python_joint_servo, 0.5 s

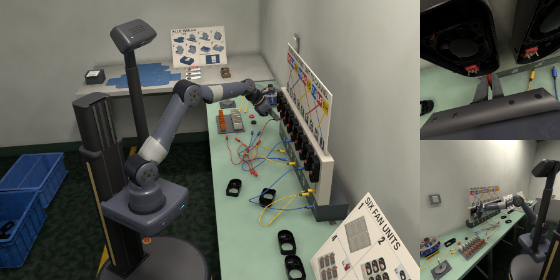R joints -73 50 47 -29 52 48, 354 651 122, 53 39 -76, 59 -80 0, 11. Torso joints 355. Base. Camera 1049 -874 956, -51 70 -49, 83 56 -6
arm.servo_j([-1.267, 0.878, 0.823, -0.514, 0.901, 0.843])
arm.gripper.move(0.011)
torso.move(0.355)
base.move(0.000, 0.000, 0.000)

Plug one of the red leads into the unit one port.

arm.servo_j([-1.256, 0.907, 0.773, -0.502, 0.911, 0.819])
arm.gripper.move(0.000)
